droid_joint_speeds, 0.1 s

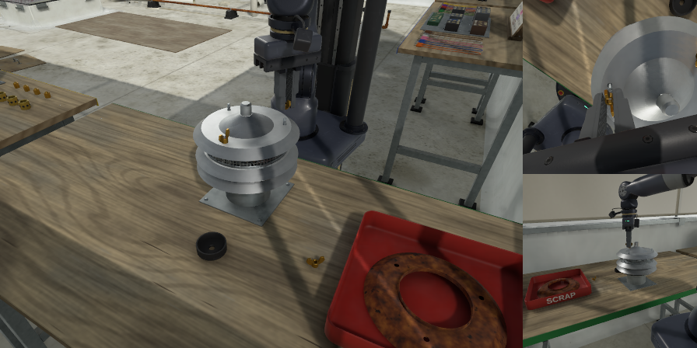R joints -29 10 85 0 86 -36, 379 177 225, 0 0 -100, 91 -42 0, 12. Torso joints 424. Base. Camera 891 509 507, -64 -49 -60, -61 79 0

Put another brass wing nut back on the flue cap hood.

[0.01, 0.03, 0.14, 0.00, -0.18, -0.01, 1.00, 0.000, 0.000, 0.000, 0.00]
